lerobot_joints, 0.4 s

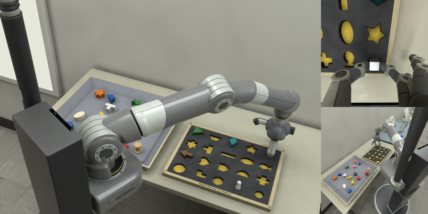R joints 20 74 13 47 -32 68 -54, 785 -186 850, 3 1 -100, 90 43 4, 24, tips 0 -25 176, 30 101 173, 0 22 178, -30 100 173. Torso joints 839. Base. Camera -369 -734 2042, 52 57 -64, 75 -66 2
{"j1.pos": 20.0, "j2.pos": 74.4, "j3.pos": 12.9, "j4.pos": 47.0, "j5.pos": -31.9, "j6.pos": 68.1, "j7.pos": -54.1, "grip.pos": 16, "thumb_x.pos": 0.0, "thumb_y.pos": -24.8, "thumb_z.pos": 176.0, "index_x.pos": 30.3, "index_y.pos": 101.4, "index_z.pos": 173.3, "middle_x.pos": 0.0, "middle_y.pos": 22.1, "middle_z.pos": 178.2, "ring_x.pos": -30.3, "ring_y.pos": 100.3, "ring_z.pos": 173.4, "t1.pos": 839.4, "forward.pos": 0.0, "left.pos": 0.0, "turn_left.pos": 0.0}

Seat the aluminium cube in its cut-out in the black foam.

{"j1.pos": 19.9, "j2.pos": 75.2, "j3.pos": 12.9, "j4.pos": 46.5, "j5.pos": -31.9, "j6.pos": 67.8, "j7.pos": -54.0, "grip.pos": 6, "thumb_x.pos": 0.0, "thumb_y.pos": -20.6, "thumb_z.pos": 174.1, "index_x.pos": 30.3, "index_y.pos": 101.6, "index_z.pos": 173.2, "middle_x.pos": 0.0, "middle_y.pos": 16.2, "middle_z.pos": 176.5, "ring_x.pos": -30.3, "ring_y.pos": 100.0, "ring_z.pos": 173.4, "t1.pos": 839.4, "forward.pos": 0.0, "left.pos": 0.0, "turn_left.pos": 0.0}
